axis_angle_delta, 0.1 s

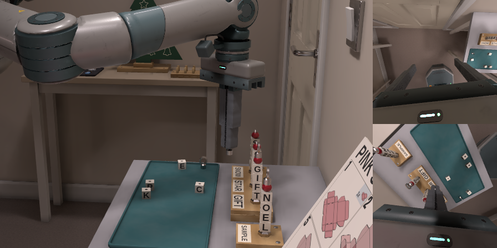R 657 -458 127, 0 0 -100, -59 81 0, 3. L 691 -3 314, 0 0 -100, 0 -100 0, 128. Camera 485 -1440 468, 8 95 -29, 100 -9 0

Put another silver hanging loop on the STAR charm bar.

right position: 1.9 0.3 1.6; rotation: -0.01 -0.01 1.00 24.5; gripper: 0.0
left position: 0.0 0.0 0.0; rotation: -0.84 -0.55 -0.02 0.1
